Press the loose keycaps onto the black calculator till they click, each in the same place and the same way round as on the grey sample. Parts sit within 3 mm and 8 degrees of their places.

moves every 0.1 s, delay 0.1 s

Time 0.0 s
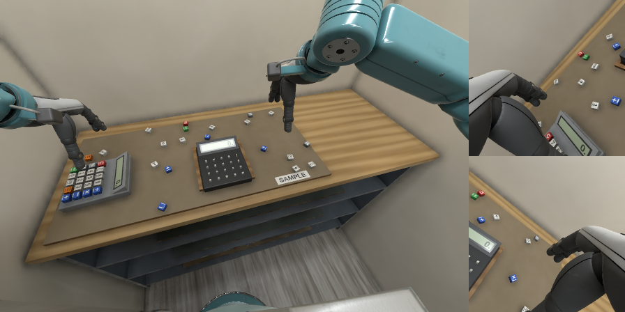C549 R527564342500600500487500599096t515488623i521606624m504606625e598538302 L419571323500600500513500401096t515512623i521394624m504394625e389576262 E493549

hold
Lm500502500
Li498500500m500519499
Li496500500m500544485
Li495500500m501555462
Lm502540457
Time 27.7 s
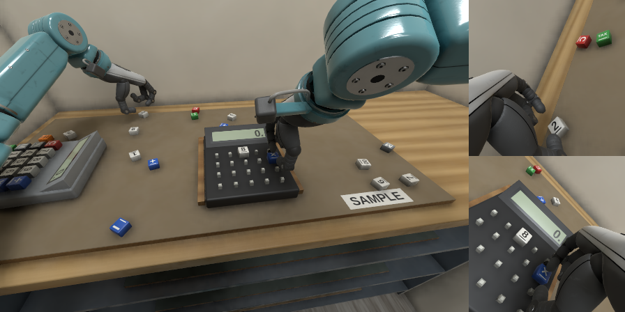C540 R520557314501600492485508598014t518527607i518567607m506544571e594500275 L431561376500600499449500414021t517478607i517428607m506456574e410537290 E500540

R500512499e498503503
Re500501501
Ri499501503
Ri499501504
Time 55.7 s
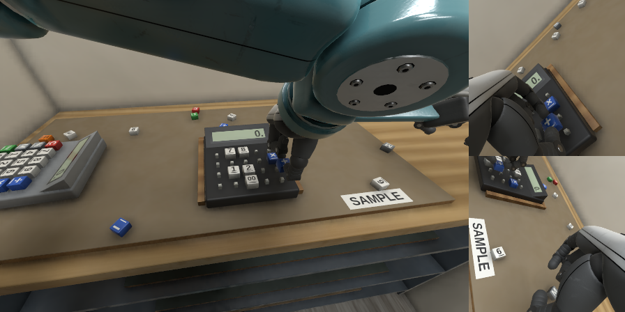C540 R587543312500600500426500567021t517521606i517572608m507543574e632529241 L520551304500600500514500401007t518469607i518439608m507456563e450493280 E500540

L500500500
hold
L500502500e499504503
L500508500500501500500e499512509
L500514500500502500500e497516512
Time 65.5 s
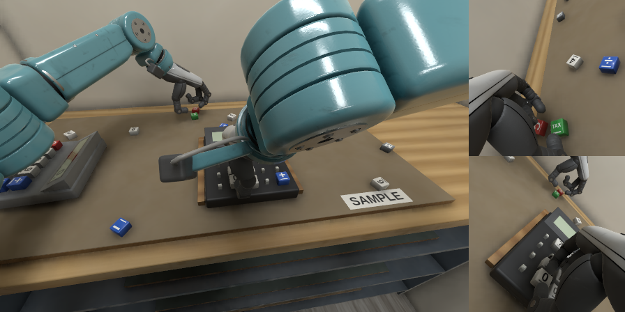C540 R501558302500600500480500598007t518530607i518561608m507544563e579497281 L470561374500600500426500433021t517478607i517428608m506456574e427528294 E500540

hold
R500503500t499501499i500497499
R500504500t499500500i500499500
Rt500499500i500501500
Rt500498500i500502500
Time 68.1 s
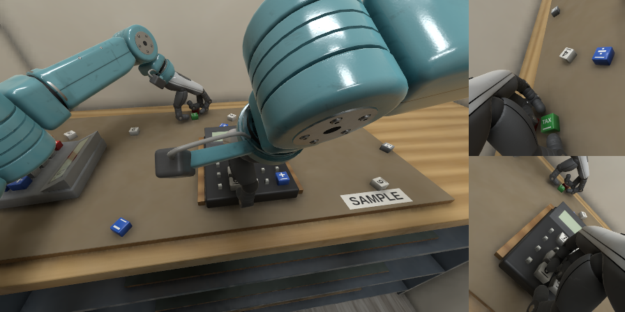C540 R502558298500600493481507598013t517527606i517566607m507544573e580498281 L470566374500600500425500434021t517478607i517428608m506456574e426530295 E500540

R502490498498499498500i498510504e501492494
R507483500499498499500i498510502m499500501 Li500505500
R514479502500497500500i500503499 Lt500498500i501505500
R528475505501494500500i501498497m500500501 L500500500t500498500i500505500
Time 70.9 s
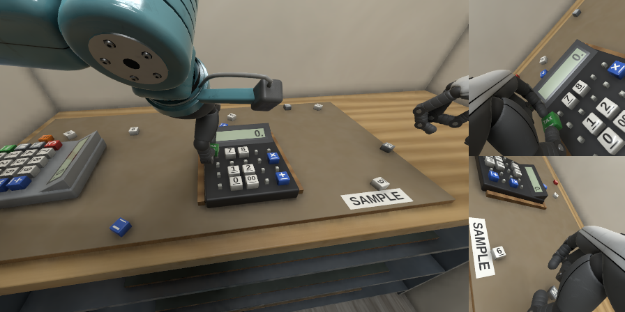C540 R587543312500600500426500567021t516522606i517572608m506544574e632529241 L491550307500600501506501400008t518469606i518438608m507455563e419496279 E500540

L508505477499491500500
L504504489499496500500
L501502496
hold
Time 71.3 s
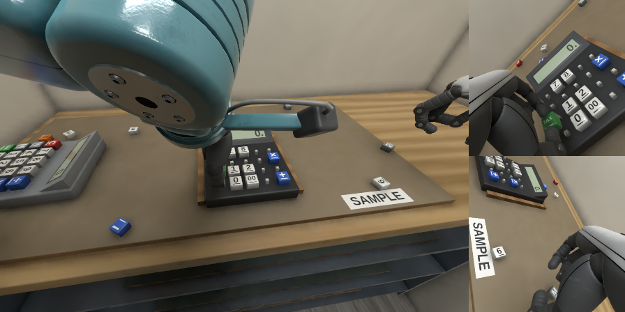C540 R587543312500600500426500567021t516522606i517572608m506544574e632529241 L493551301500600501514501401008t518469606i518438608m507455563e423494279 E500540

L501500500499500500500
hold
hold
L499502499500494500500
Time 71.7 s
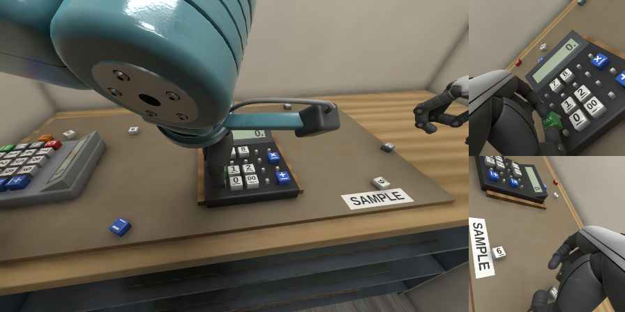C540 R587543312500600500426500567021t516522606i517572608m506544574e632529241 L493551301500600500514500401008t518469606i518438608m507455563e423494279 E500540

L499505499500489500500
L500509499500492500500
L500513500
L500512500t498499499i501506497
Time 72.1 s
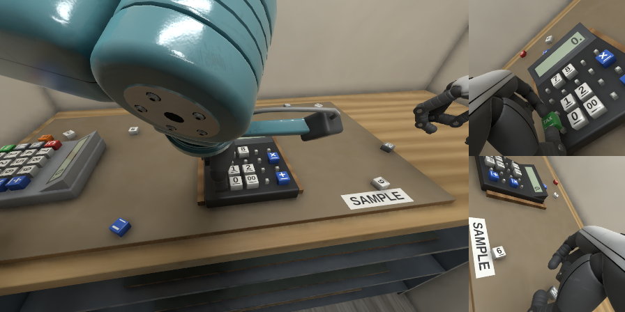C540 R587543312500600500426500567021t516522606i517572608m506544574e632529241 L493554300500600500524500403008t518469606i518438608m507455563e426494280 E500540

L500509500
L500507500
L500506500
hold
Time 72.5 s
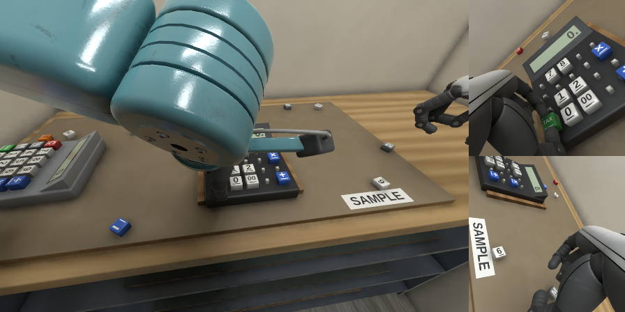C540 R587543312500600500426500567021t516522606i517572608m506544574e632529241 L493558300500600500524500403008t517470607i518438608m507455563e427496281 E500540

hold
hold
L500501500t500499499i501503498
L500502500t501500500i500501500
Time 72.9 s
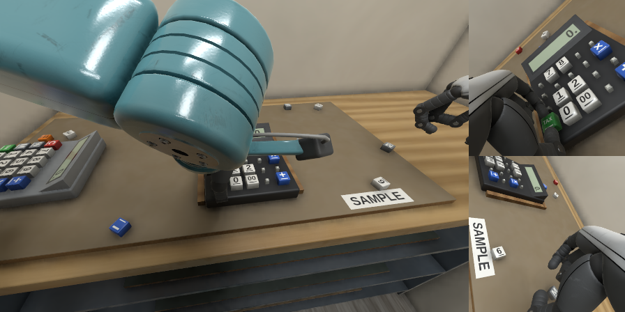C540 R587543312500600500426500567021t516522606i517572608m506544574e632529241 L493558300500600500524500403008t517470607i518438608m507455563e427496281 E500540

Lt500501500i500499500
Lt500502500i500498500
Lt499503501i500497500
L500499500t499504501
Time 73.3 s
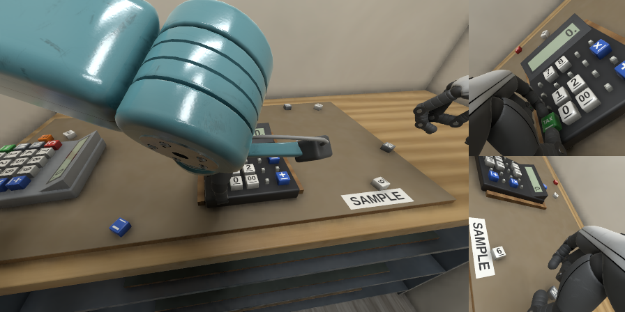C540 R587543312500600500426500567021t516522606i517572608m506544574e632529241 L493559300500600500524500403011t518472607i518436608m507455563e427496281 E500540

L501495498t499502500i499497500m500501502
L501491496498500500500t500500499m500501506
L503492492495500499500m500502507
L503497490493500498500i500500499m500501507
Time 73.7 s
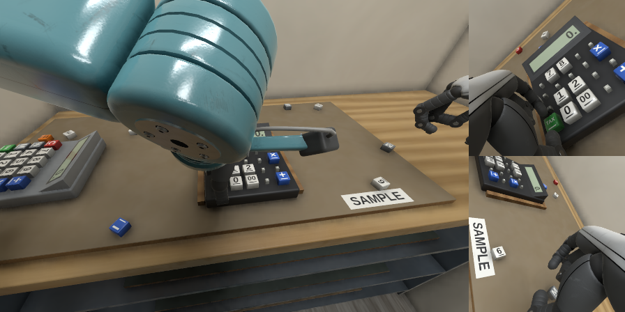C540 R587543312500600500426500567021t516522606i517572608m506544574e632529241 L493556298501600496524496403014t517474607i517433608m507457568e427495280 E500540

L502507492494500499500t500499500m500500505
L501514497e502503503
L501512499m500499502
R500501500 L500509498499500500500
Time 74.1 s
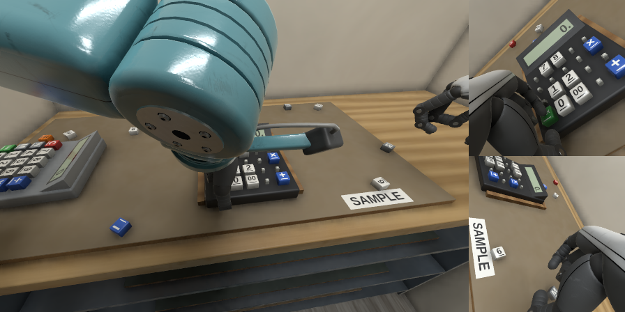C540 R587543312500600500426500567021t516522606i517572608m506544574e632529241 L494558297502600493525492403012t517473607i518434605m507457573e427496281 E500540

Li499499504
hold
Li499498505
L501503498t499506500i498491505
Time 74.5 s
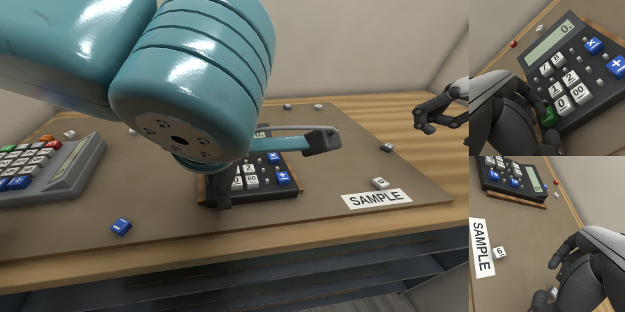C540 R587543312500600500426500567021t516522606i517572608m506544574e632529241 L494558297503600493525493403012t517472607i518435605m507456574e427496281 E500540

L501493498i498490505
L497486498499498500500i498489504
L490483497500494500500i499494501
L478484494501486501500i500501498
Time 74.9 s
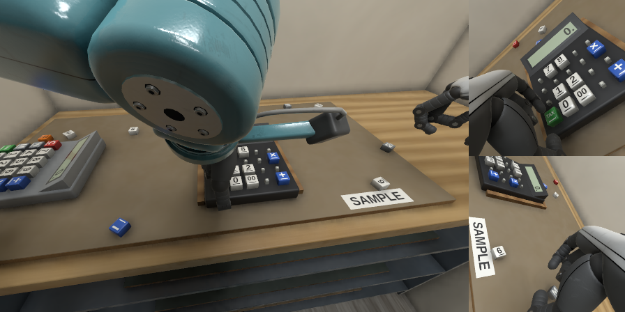C540 R587543312500600500426500567021t516522606i517572608m506544574e632529241 L492553296503600492528492404023t516478607i516424610m507456574e426494279 E500540

L465488490502477501500i501504498
L455493486502469501500i501504498e482486482
L449498484502465502500
L448508483502464503500
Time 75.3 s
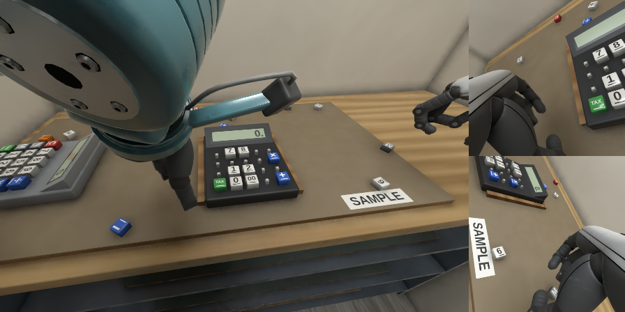C540 R587543312500600500426500567021t516522606i517572608m506544574e632529241 L475550291504600497564495424022t516479607i517428608m507456574e418489273 E500540

L450521485502466504500
L459526488501472504500
L472524492501481503500
L485517495500489502500
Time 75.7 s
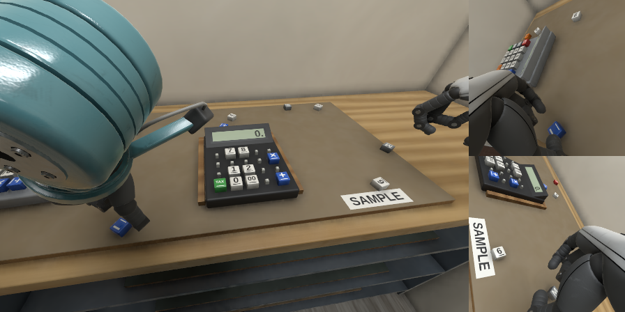C540 R587544312500600500426500567021t516522606i517572608m506544574e632529241 L458559286501600500589499455021t516479607i517428608m507456574e412491271 E500540

L494509498
L499503499500499500500
L500500500
hold
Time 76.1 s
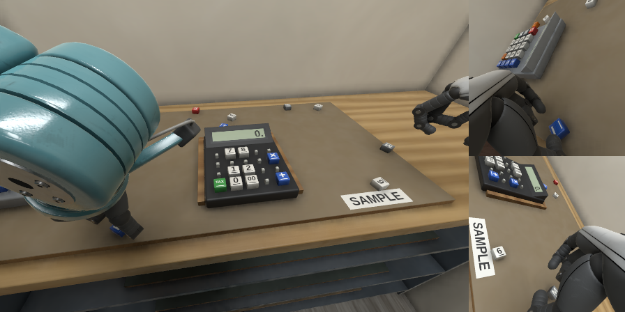C540 R587544312500600500426500567021t516522606i517572608m506544574e632529241 L456561285500600500591500459021t516479607i517428608m507456574e412491272 E500540

hold
hold
L500508500500501500500t501496500i500505500
L500515500500502500500
L500513500i501505500
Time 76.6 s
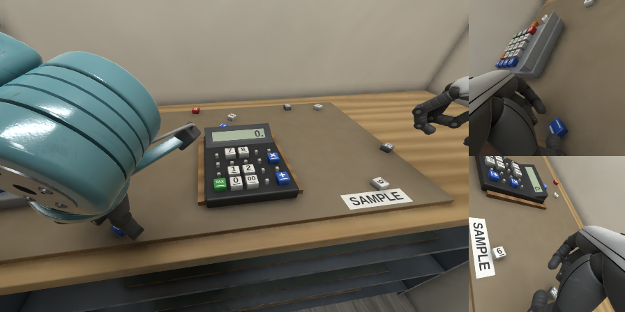C540 R587544312500600500426500567021t516522606i517572608m506544574e632529241 L456564285500600500590500457017t517476607i517432608m507456574e412492273 E500540

L500507500t501498500i501505500
Lt500498500i500505500
Lt500497500i500505500
Lt500497500i500505500
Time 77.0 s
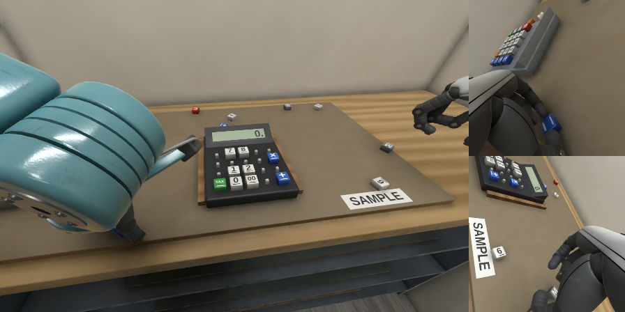C540 R587544312500600500426500567021t516522606i517572608m506544574e632529241 L456566285500600500590500457011t517473607i518437608m507456574e412493274 E500540

Lt501496500i501505500
Lt500501499i500501499
Lt500499498i501502498m500500499
Lt500497498i501504498m500500497
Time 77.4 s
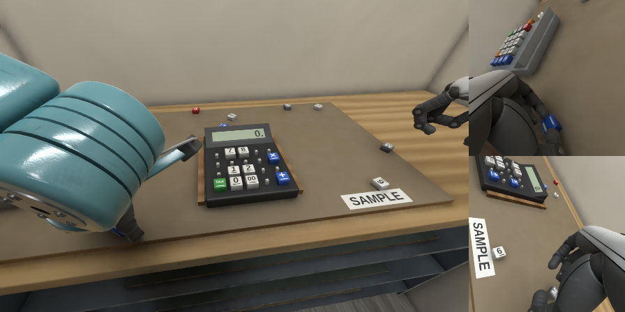C540 R587544312500600500426500567021t516522606i517572608m506544574e632529241 L456566285500600500590500457009t517472606i518440608m507456574e412493274 E500540

L501498500500501500500i500503499
L505491502500506500500t500496499i500504498m500500497
L510482505500512500500i501505498m500500497
L520472509500524500500m500500497
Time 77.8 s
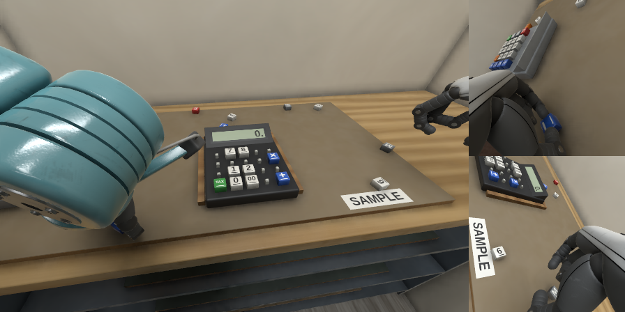C540 R587544312500600500426500567021t516522606i517572608m506544574e632529241 L458562286500600500586500449007t518470607i518439608m507456570e412492273 E500540

L529466513500535500500m500500497e499492491
L536471516500542500500
L539480517500546500500m500500497
L540491518500548500500
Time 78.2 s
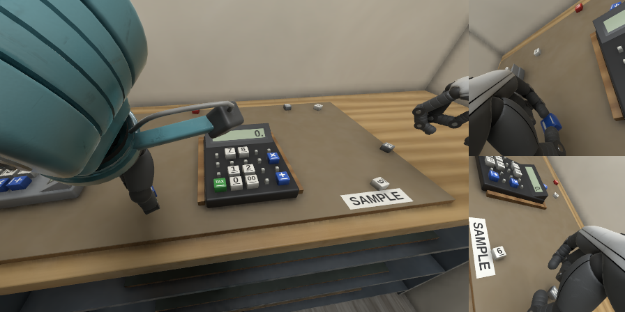C540 R587543312500600500426500567021t516522606i517572608m506544574e632529241 L473550292500600500544500410007t518469607i518439608m507456567e412491272 E500540

L540497518500548499500m500500497e494518512
L541500518500548499500e494521514
L541501518500548499500e496524516
L542502518500548499500m500499499
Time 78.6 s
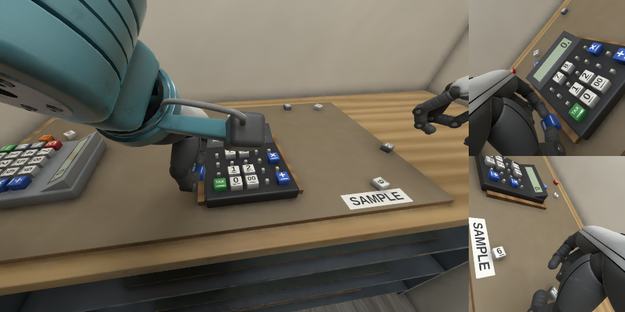C540 R587543312500600500426500567021t516522606i517572608m506544574e632529241 L490549300499600500475499403007t518469607i518439608m507456564e410500278 E500540

L542502517500548499500
L542502517500548499500
L542501517499548499500
L540502517499545499500
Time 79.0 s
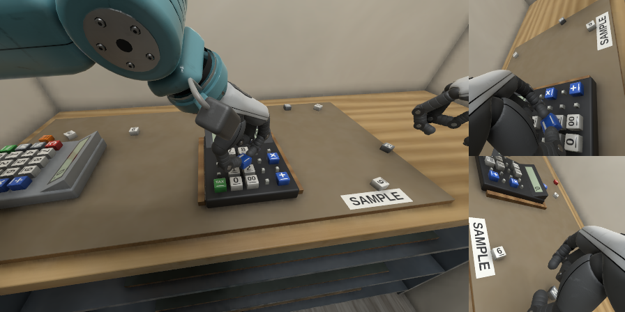C540 R587544312500600500426500567021t516522606i517572608m506544574e632529241 L507549307499600500419499442007t518469607i518439608m507455563e416512287 E500540

L536503515500541498500e531525518
L526505510500530498500
L516506506501519499500
L507505502501509500500
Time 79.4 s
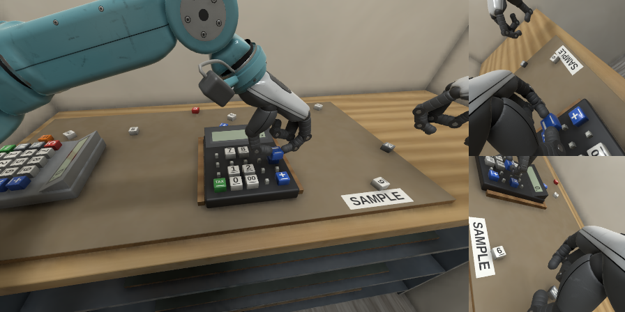C540 R587543312500600500426500567021t516522606i517572608m506544574e632529241 L519551312500600500401500483007t518469607i518439608m507455563e427520293 E500540

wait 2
L500500500
hold
L500504500
L501511499500501500500
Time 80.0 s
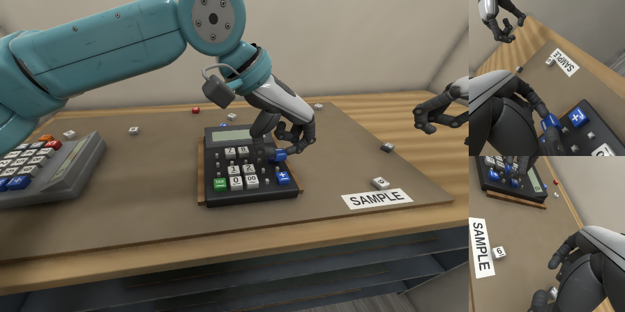C540 R587543312500600500426500567021t516522606i517572608m506544574e632529241 L520551312500600500401500486007t518469607i518439608m507455563e428521293 E500540

L501514499500502500500
L500511499
L499508500
L500506500
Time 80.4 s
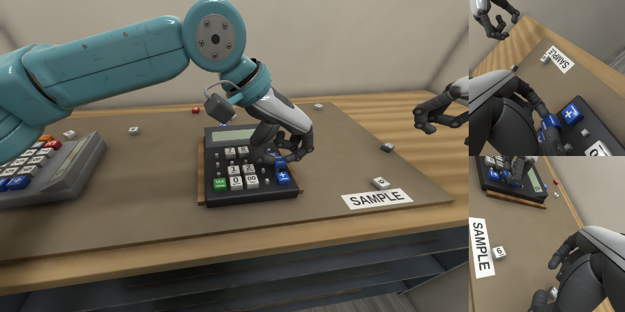C540 R587543312500600500426500567021t516522606i517572608m506544574e632529241 L520556311500600500401500487007t518469607i518439608m507455563e428524294 E500540

L501505500
hold
hold
hold
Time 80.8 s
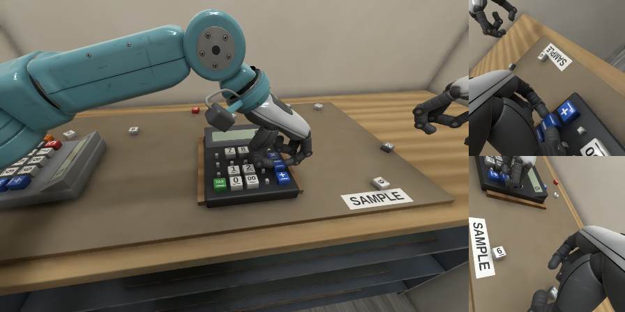C540 R587543312500600500426500567021t516522606i517572608m506544574e632529241 L520558312500600500401500487007t518469607i518439608m507455563e428524294 E500540

L500501500t500499499i500503498
Lt501500500i500501500
L500501500t500501500i500499500
Lt499502500i500498500
